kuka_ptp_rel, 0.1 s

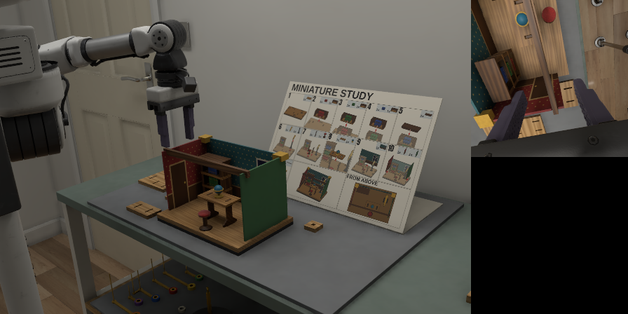R joints -70 98 72 134 72 98 23, 567 13 216, -1 1 -100, -100 -1 1, 60. Torso joints 664. Base. Camera -101 -873 543, 65 68 -33, 71 -71 -7

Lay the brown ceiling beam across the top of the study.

PTP_REL {A1 -1.12, A2 2.14, A3 -2.65, A4 0.01, A5 -3.40, A6 0.21, A7 0.09}
GRIP(60.1)
